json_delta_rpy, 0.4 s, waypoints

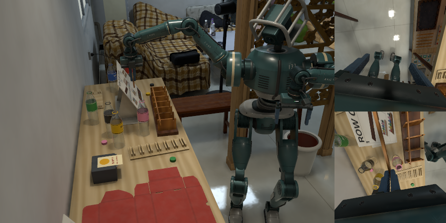R 128 -732 330, -5 -2 -100, -33 94 0, 5. L 413 25 274, 0 0 -100, 0 -100 0, 110. Base. Camera 1623 -288 971, -86 -16 -48, -15 99 -4

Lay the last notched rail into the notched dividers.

{"right": {"position": {"x": -14.6, "y": 144.5, "z": -53.2}, "rotation": {"roll": -0.5, "pitch": 1.6, "yaw": -2.6}, "grip": 0.00}, "left": {"position": {"x": 0.0, "y": 0.5, "z": -0.3}}, "base": {"forward": 0.0, "left": 0.1, "turn_left": 0.0}}
